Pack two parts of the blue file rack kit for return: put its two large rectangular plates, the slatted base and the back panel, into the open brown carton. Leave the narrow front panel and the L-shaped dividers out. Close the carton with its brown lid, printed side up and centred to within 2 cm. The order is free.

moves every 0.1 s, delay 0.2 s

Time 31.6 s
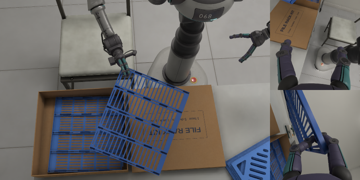C568 R493713354533475409491403524000t500497594i508504597m492503597e462694438 L594707378425564484476496597083t500550596i508451597m492451597e670682419

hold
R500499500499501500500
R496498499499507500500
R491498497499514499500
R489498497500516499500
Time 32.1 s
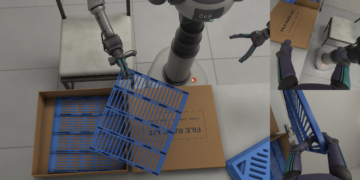C568 R492713354529474408492403525000t500497594i508504597m492503597e462695438 L594707378425564484476496597083t500550596i508451597m492451597e670682419

R489498497501517500500t500518488m500477484
R489498497500517500500
R489498497500517500500
R489498496500517500500
R490498496500516500500
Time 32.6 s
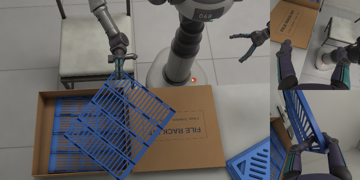C568 R485712352499475403500403525000t500496594i508504597m492503597e462695436 L594707378425564484476496597083t500550596i508451597m492451597e670682419

R492499493500516500500
R493500490500517500500
R494501487500517500500
R495502485500517500500t500518489i500477483
R496502485499517500500e507509471
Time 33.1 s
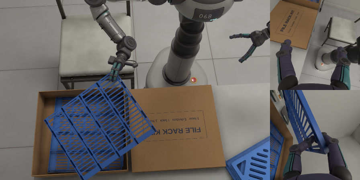C568 R480712348468477408507403522000t500496594i508504597m492503597e463698426 L594707378425564484476496597083t500550596i508451597m492451597e670682419

R496502485499517500500
R496503485499517500500
R496502485499516500500
R496502485500516500500
R496502486500515500500
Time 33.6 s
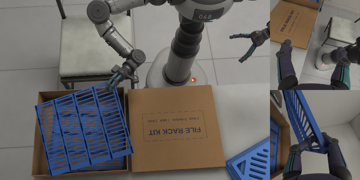C568 R477714339441477423513403519000t500496594i508504597m492503597e468702410 L594707378425564484476496597083t500550596i508451597m492451597e670682420

R497501491499510500500
hold
hold
hold
R501510501500499501500
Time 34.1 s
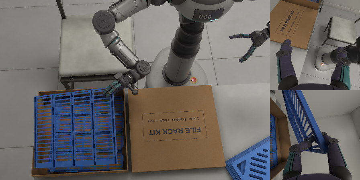C568 R476715336430477433516403517000t500496594i508504597m492503597e472704403 L594707378425564484476496597083t500550596i508451597m492451597e670682420

R501521502501499502500t500517490i500477482m500477483
R500526501501499501500
R500527500
R499528499500500500500
R499528499501500499500
